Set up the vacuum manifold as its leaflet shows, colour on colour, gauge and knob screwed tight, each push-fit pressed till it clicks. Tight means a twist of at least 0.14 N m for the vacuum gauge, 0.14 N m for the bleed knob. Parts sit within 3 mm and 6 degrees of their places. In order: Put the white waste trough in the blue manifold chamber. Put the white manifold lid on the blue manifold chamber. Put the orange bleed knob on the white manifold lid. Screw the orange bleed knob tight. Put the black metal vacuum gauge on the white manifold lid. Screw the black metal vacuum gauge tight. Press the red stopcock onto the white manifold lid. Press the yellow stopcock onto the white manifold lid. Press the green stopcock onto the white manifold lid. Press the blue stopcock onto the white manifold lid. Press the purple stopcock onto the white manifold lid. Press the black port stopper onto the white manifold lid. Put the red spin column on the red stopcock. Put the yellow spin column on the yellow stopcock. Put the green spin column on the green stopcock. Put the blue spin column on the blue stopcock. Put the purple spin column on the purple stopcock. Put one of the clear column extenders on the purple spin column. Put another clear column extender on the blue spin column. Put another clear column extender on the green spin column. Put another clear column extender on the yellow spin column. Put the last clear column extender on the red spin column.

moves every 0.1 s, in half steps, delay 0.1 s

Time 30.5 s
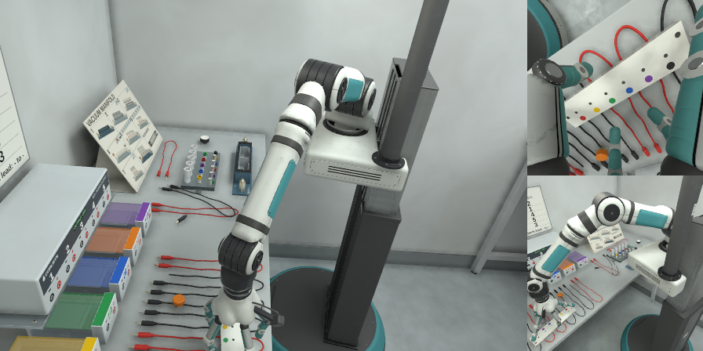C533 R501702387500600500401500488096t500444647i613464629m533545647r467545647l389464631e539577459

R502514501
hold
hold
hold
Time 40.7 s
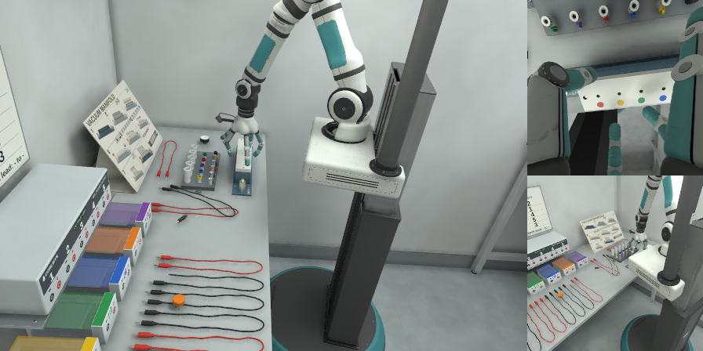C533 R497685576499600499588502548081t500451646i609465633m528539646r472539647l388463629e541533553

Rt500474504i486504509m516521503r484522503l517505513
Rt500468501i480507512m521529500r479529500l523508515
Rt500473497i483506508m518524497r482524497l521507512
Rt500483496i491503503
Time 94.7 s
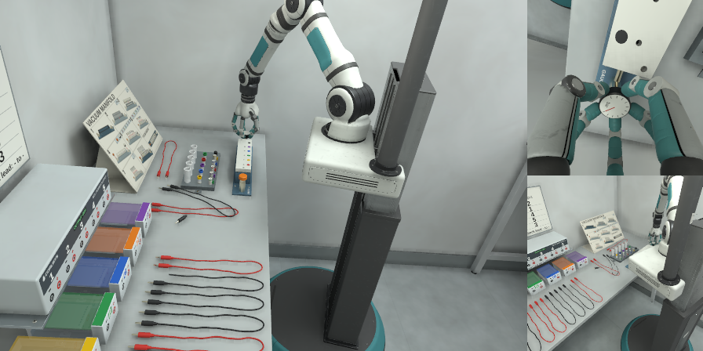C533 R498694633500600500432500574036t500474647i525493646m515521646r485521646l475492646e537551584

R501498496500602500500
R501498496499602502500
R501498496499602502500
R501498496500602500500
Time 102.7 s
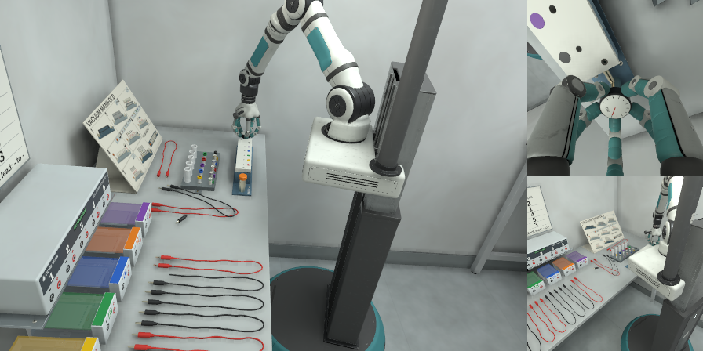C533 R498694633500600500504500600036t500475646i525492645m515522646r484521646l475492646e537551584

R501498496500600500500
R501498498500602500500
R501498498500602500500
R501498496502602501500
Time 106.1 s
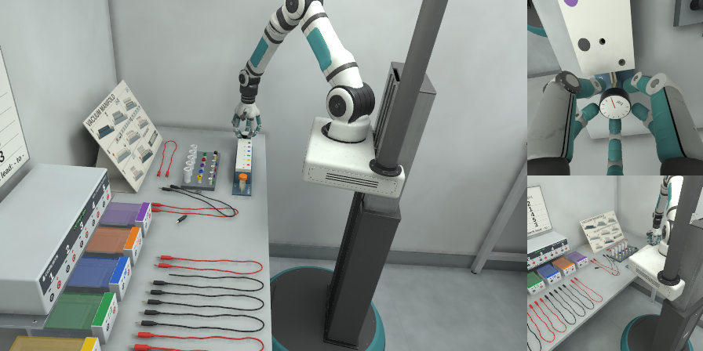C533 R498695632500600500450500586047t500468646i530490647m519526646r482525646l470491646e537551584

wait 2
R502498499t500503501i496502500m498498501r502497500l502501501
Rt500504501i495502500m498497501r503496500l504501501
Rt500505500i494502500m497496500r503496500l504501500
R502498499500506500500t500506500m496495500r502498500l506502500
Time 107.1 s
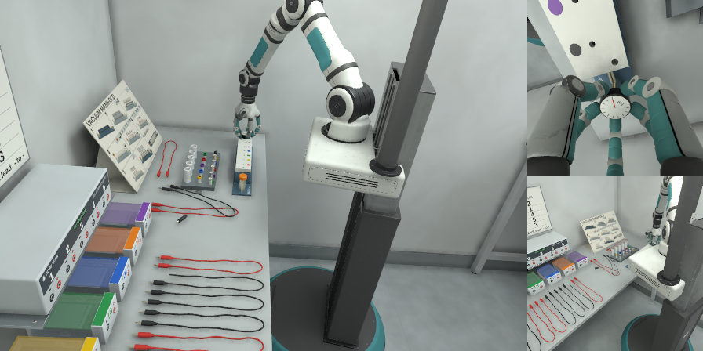C533 R498695632500600500485500599038t500474646i524492647m516522647r484523647l474492646e537551584

R502498499502602501500
R502496499502598501500
R502496499500574500500
R502496499500548500500
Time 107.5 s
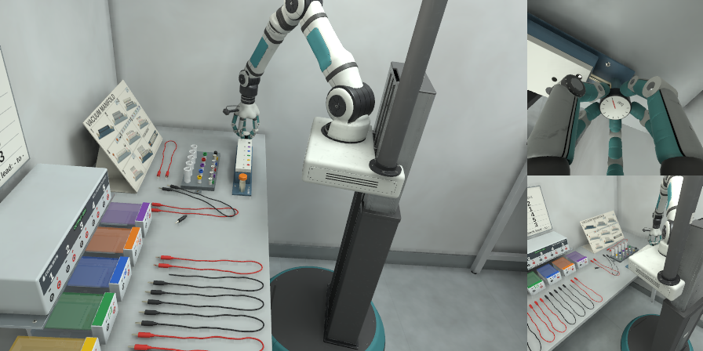C533 R498695633500600500555500583037t500475646i524491646m516521646r485522646l475492646e537551584

R503496497500536500500
R503496497500534500500
R503496497500534500500
R503496497500534500500
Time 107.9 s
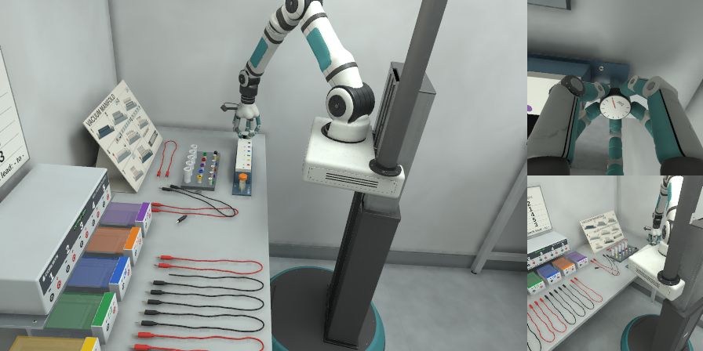C533 R498695633500600500577500564037t500475646i524491646m516521646r485522646l475492646e537551584

R503496497500544500500i483508491m488487491r509485492
R503496497500558500500
R503496497500564500500
R503496497500564500500
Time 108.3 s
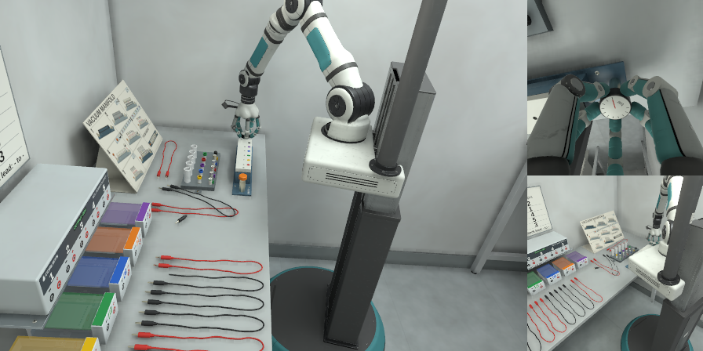C533 R498695633500600500593500537036t500475646i524491646m516521646r485522646l475492646e537551584

R503496497500564500500
R503496497500560500500
R501496496500546500500i484509491r508485492l516503492
R501496496500532500500
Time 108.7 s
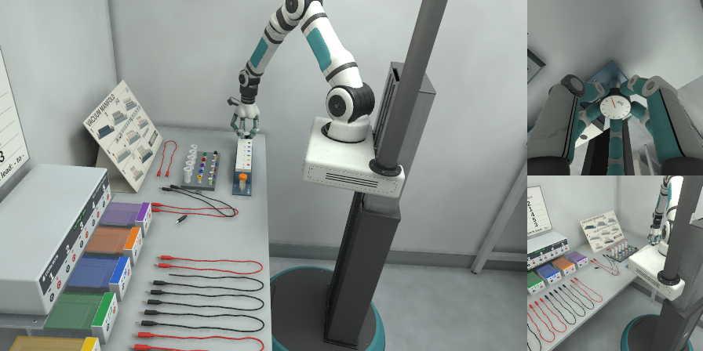C533 R498695633500600500599500487036t500474646i524490646m517520646r486522646l475493646e537551584

R503496497500524500500
R502498499500490500500i485512491m484489491r505483492l516500493
hold
Ri485513491m484490491r504483492l517499492
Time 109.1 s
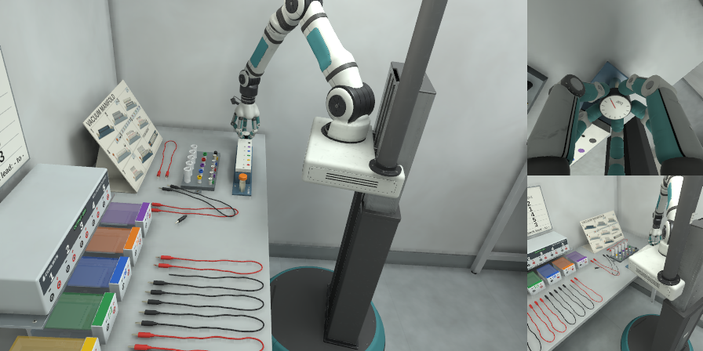C533 R498695633500600500598500480036t500474646i523489646m518520646r487523646l475494646e537551584

hold
R501498496
Rt500506497i492506496m493494496r503491496l509500496
R501496496t500499500i500499500m500499500r501500500l501500500
Ri501500500m501500500r500501500l499500500
R501494496i501500500m500501500
Rt500499500r499500500
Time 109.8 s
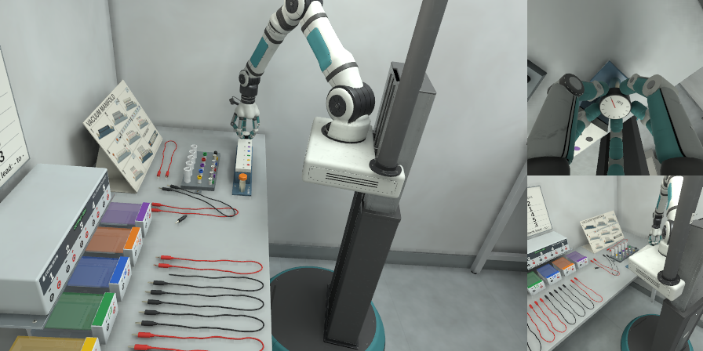C533 R498695633500600500599500483040t500473646i525489646m518521646r485524646l473493646e537551584

R501492498i500501500m500501500r499500500l499499500
R502482499t500495500i504499499m502504499r497503500l496498500
R502470499t500494500i508499499m503507499r495505500l494497500
R497466489500488500500t500494500i509499499m502506500
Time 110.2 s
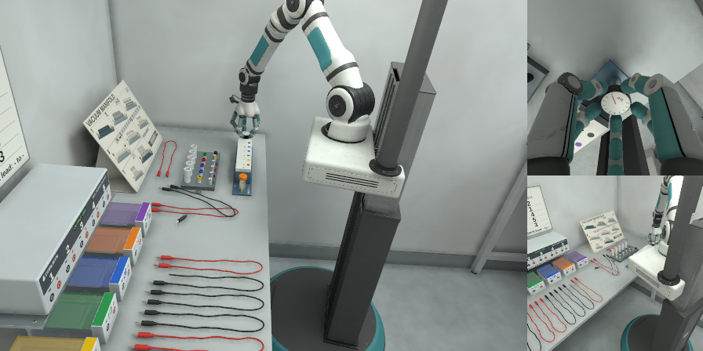C533 R498691633500600500599500483047t500468646i529489646m520525646r482526646l470491646e538549583

R485468473500468500500i505500500
R475476451500448500500i502501501l498499501
R468482434500432500500r499500500
R472488441500442500500
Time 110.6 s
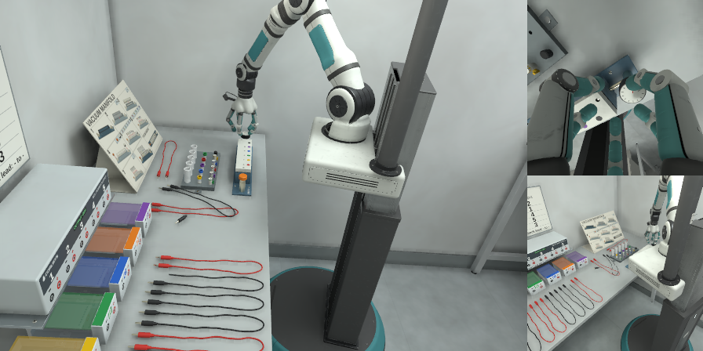C533 R493686623500600500598500520054t500465646i534489646m521529646r480529646l467490647e537545576

R488492469500472500500
hold
hold
hold
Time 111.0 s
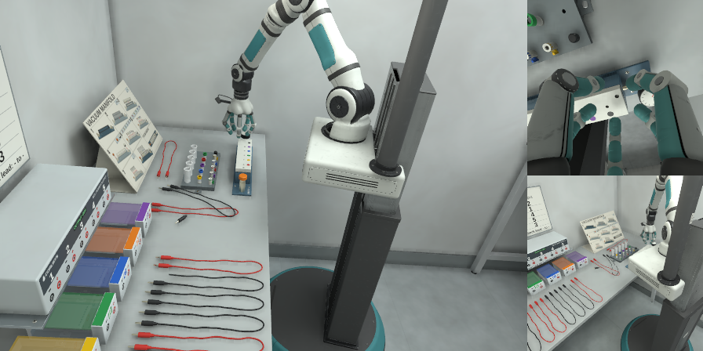C533 R491685619500600500595500532055t500465646i534489647m521529646r479529646l466489647e537544573

hold
Rt500499500l499499500
Rt500492503i511496503m505506503r495506503l488496503
Rt500475505i536488504m515520505r485521505l467489504
Rt500458503i559480494m524533503r476534503l441481495
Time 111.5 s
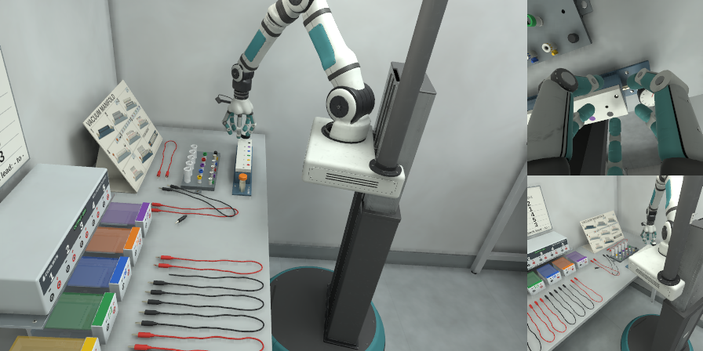C533 R491685619500600500595500532072t500456649i546485650m526535649r474535650l455485650e537544574

Rt500459498i564479482m525534498r475534498l436479482
Rt500469495i546485479m519527495r481526495l453485479
Rt500483496
Ri507498494l490497491
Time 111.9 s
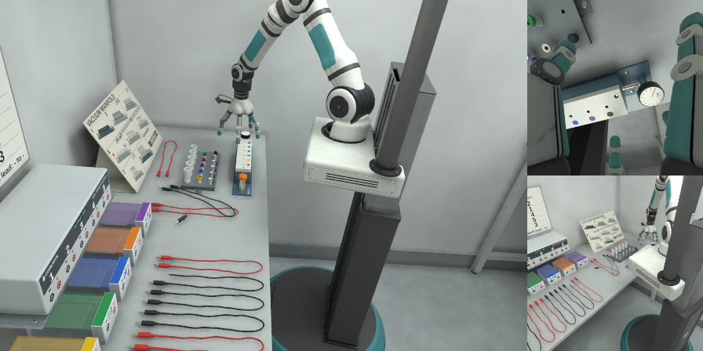C533 R491685619500600500595500532158t500412647i608465633m551571647r449570648l392465633e537544574

Ri504499496m502502499l495498496
Rt500501500
R501500498t500506500m499499500r501499500
R497500491500496500500t500509500i504499496m497496500r503496500
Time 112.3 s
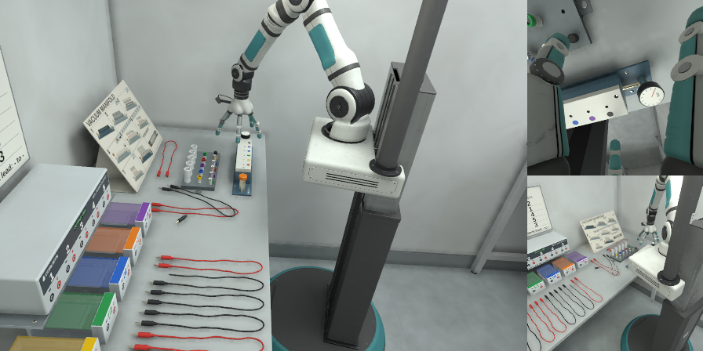C533 R491685619500600500595500532158t500411647i609465633m552572647r448572647l387463629e537544574

R493500481500490500500t500511500m495493500r505494500
R490502476500476500500t500511500m494492500r506492500
R489502474499462502500t500508500m494491500r506492500
R489502474499454502500t500506500m494491500r506492500
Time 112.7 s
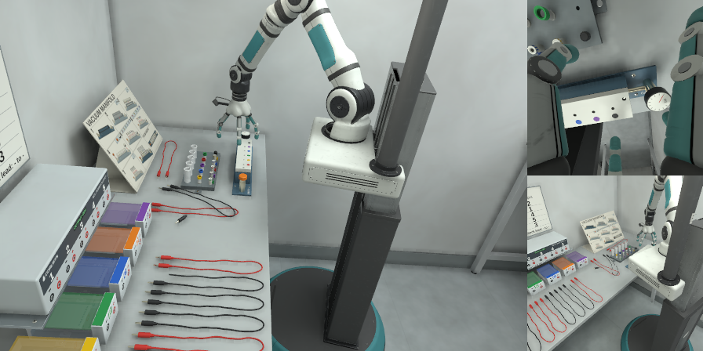C533 R489686615500600500588500548138t500425647i609465633m546563647r454563647l387463629e536543572

R489502476500454500500t500504500m494491500r506492500
R489502474500454500500t500504500m494491500r506492500
R489502474500454500500t500506500m493491500r506492500
R489502474500454500500t500507500m493491500r506492500
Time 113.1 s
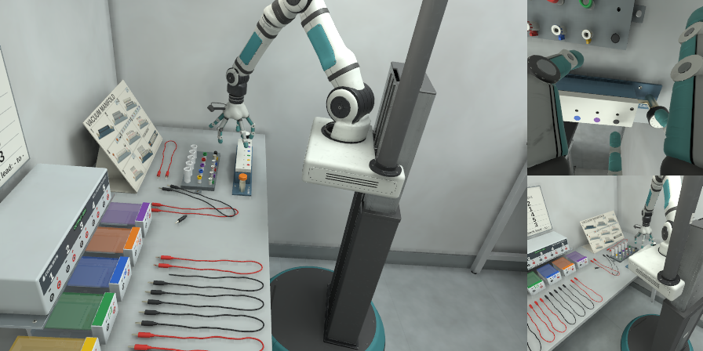C533 R486687609500600500565500576118t500430647i609465633m538552647r461553647l387463629e534543569

R489502474500454500500t500508500m493491500r506492500
R489502476500456500500t500508500m493491500r506491500
R489502476500456500500t500508500m493491500r506491500
R491502474498454499500t500508500m493490500r507491500
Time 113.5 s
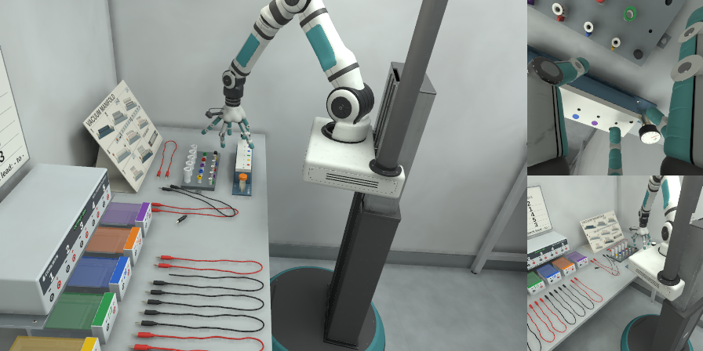C533 R483688604500600501536499593094t500440647i609465633m530542647r468544647l387463629e532543567

R489502474498454499500t500507500m493490500r507490500
R489502474499456502500t500508500m493490500r507490500
R489504474499456502500t500510500m493490500r507490500
R490502476500454500500t500511500m493490500r507490500
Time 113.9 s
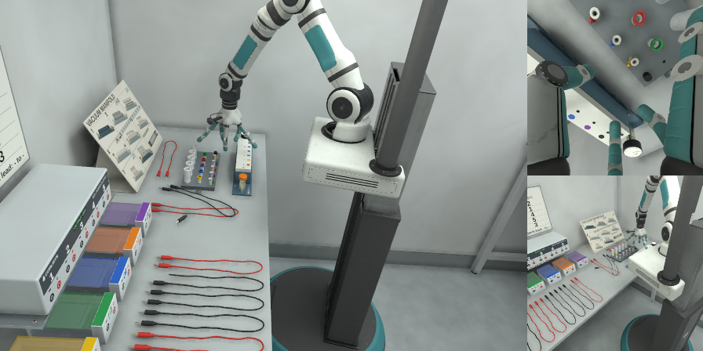C533 R481689598500600500501500600069t500450647i609465633m522530647r476532647l387463629e530543565

R490502476500454500500t500511499m493490499r507490499
R489504474500454500500t500511499m493490499r507490499
R489504476500454500500t500511500m496495500r507491500
R489504476500454500500t500511500m497496500r503496500
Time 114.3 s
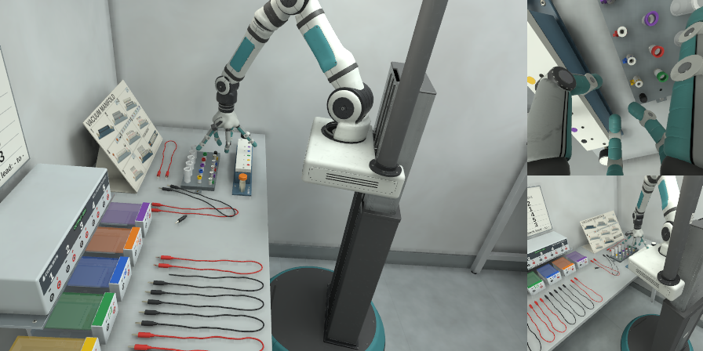C533 R478690592500600500466500594041t500464646i609465633m514520647r484521647l387463629e528544562

R489504476500456500500t500511500r503496500
R490504476500456500500t500511500
R489504476499454502500t500503499m497496498r504495498l501501501
R490506476499454502500t500500501m499499500r501499500l500501500
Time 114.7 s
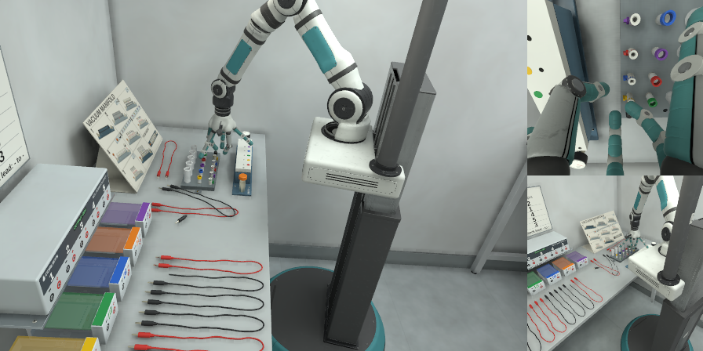C533 R475691587500600500436500577028t500476646i609465633m513517646r488517647l387463629e526544560

R490508476500454500500t500501500l500500499
R490508476498454499500t500505499m499498499r502498499l500499500
R490508476498456499500t500512494i501499499m494492495r506492495l504501504
R490510476500456500500t500502500i504498496m501501500r499501500l499500500
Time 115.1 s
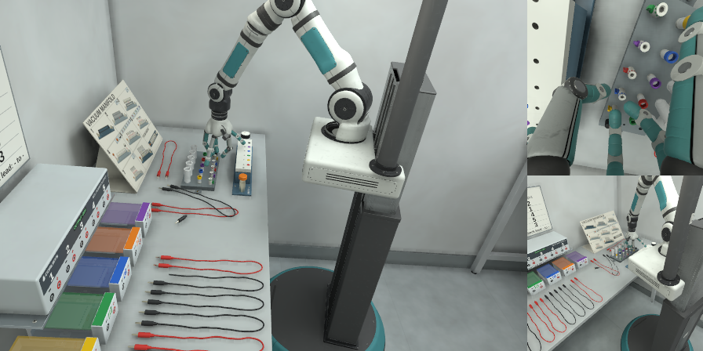C533 R473693581500600500413500550020t500481645i608465633m510514645r490514645l388463629e524545558

R490512478500454500500t500498502i504499496
R490512478500454500500
R491514481499456502500i504499496
R494518484499458502500i504499496
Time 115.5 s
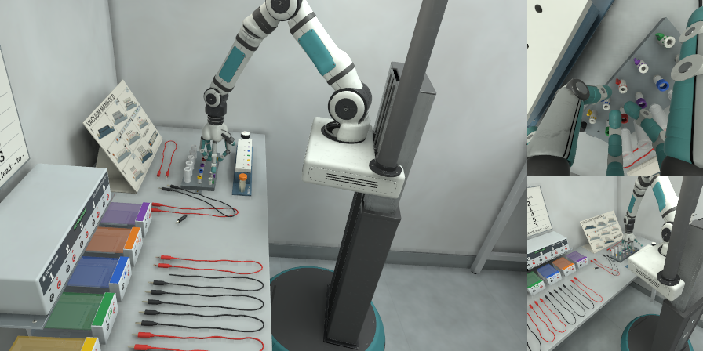C533 R470696577500600500401500517026t500479647i609465633m512517646r488517646l388464630e521547556

R498522487500464500500
R498524493500480500500
R499526498500494500500
R502524501
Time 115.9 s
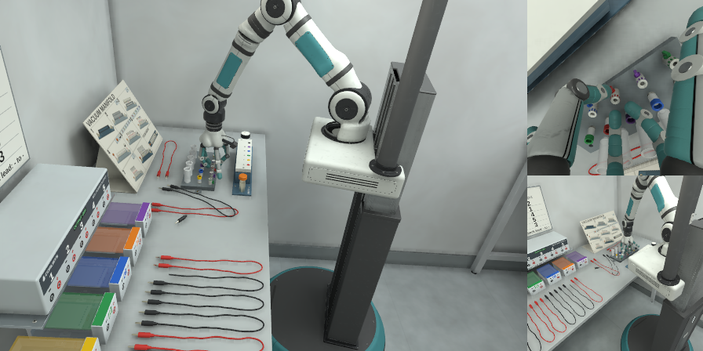C533 R469702575500600500400500500027t500479647i609465633m513517646r488517646l388464630e517551556

R502522501
R502512501
hold
hold
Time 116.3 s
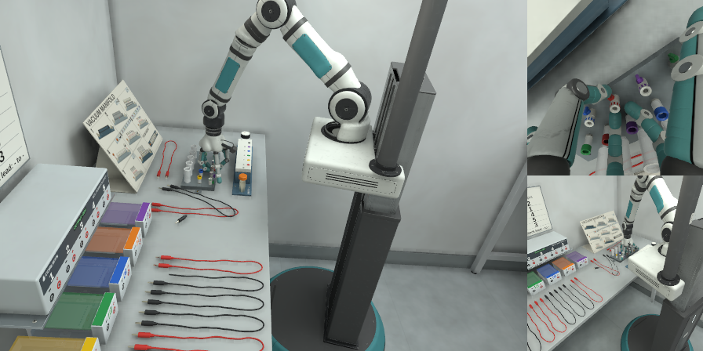C533 R469705575500600500400500500027t500479647i609465633m513517646r488517646l388464630e515553557

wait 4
R501498502
hold
hold
hold
R504502499t500504500m499498500r502497500
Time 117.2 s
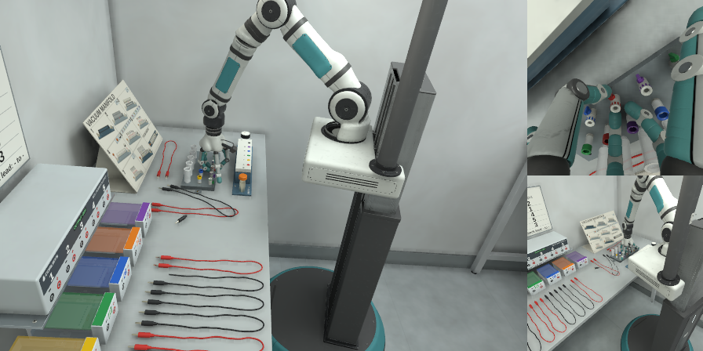C533 R469705575500600500400500500027t500479647i609465633m513517646r488517646l388464630e515553557

R506506500t500505500m496495500r504495500
R506504502t500505500m494493500r503496500
Rt500505500m497496500r503496500
Rt500501500m497496500r500499500
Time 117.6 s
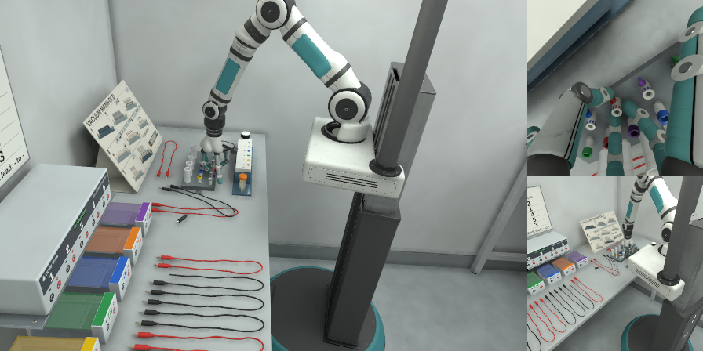C533 R470706575500600500400500500017t500483647i609465633m509513647r490514647l388464630e515553557

R502494501t500511494i502499498m495493495r506492495l501500500
R502486501t500521486i499500500m489485488r511484488l503501503
R504474499t500528479i497501503m486480482r516479482l506502505
R511458497i495501504l506502505
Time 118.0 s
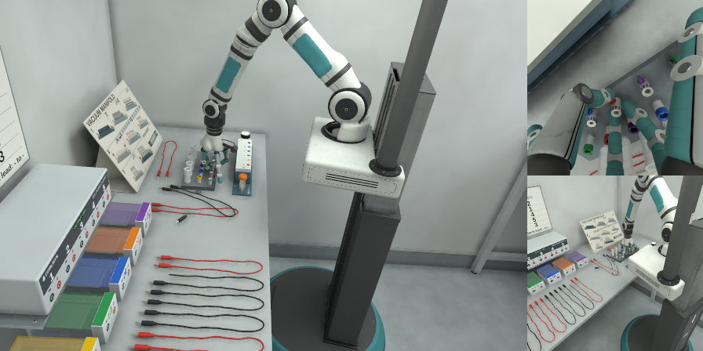C533 R470703575500600500400500500013t500486646i606466635m508511646r491512646l392465634e517551557

R525444495t500526481i496501503m486481484l506502505
R551442490i496501503l506502505
R574448485t500525482i496501503m485481484
R587460482
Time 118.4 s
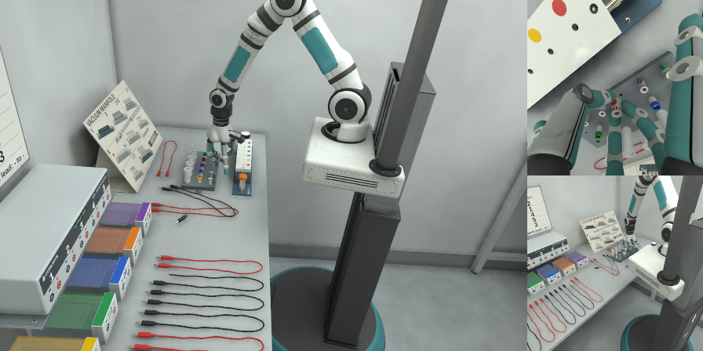C533 R480691573500600500400500500013t500486645i602467639m509512646r491512646l399467639e528541553

R589470481
R580478483
R565488484
R543502490
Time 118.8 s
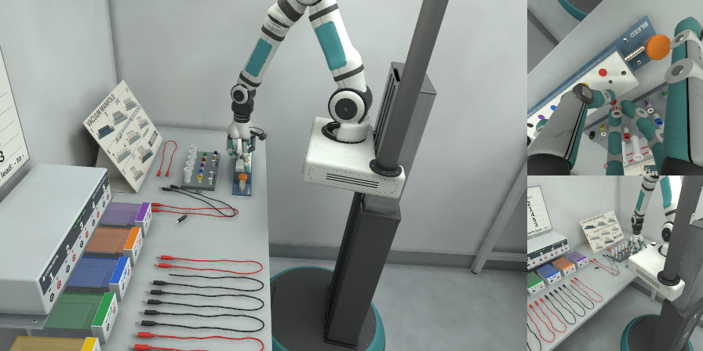C533 R497687569500600500400500500013t500486645i600467640m508512646r491512646l400468640e539533550

R522512496
R508510500
hold
hold
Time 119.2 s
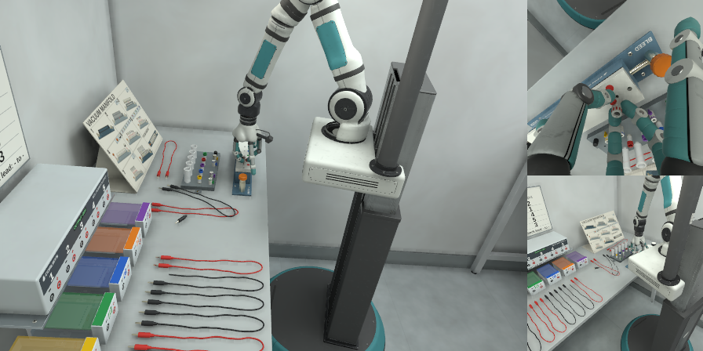C533 R500689568500600500400500500013t500486645i600467640m508512646r491512646l400468640e539533551

Rr517480482
Rt500528479m483479481r519478480
R502500499503500503500t500530476m481477478r520476477
R503500497506500506500t500530475m481477477r520475476
R503502497
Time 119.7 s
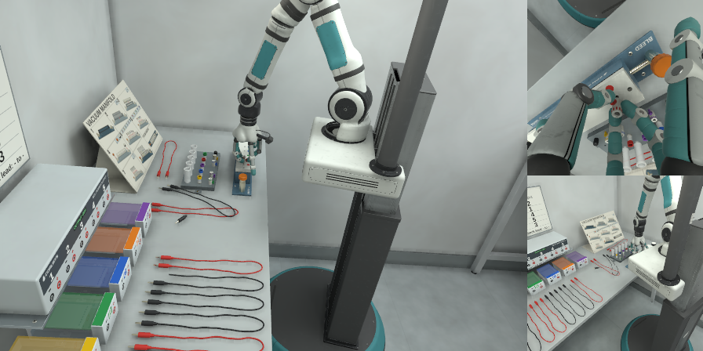C533 R500689568498600503400498500013t500487645i600467640m509512646r491512646l400468640e539533550

R502504501501500502500t500530476
R501510502m480476477r521475476
R502514501
R502516501
